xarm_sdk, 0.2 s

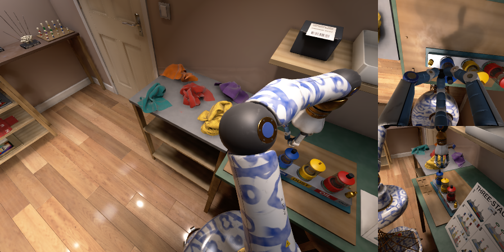R 496 52 179, 1 0 -100, -40 -92 0, 10, tips 0 -12 146, 12 7 146, -11 6 145. Base. Camera 4 192 682, 53 34 -78, 54 -84 0
arm.set_servo_cartesian([496.4, 51.5, 179.1, -179.9, -0.4, -23.5])
arm.set_gripper_position(58)
arm.move_thumb(0.0, -12.2, 145.6)
arm.move_index(12.1, 7.3, 145.7)
arm.move_middle(-10.7, 6.0, 145.3)
base.move(0.0, 0.0, 0.0)

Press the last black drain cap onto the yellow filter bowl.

arm.set_servo_cartesian([483.4, -3.3, 208.7, -180.6, -0.4, -23.5])
arm.set_gripper_position(0)
arm.move_thumb(0.0, -4.9, 142.3)
arm.move_index(1.2, 1.2, 139.8)
arm.move_middle(-1.3, 0.6, 140.0)
base.move(0.1, 0.0, 0.0)
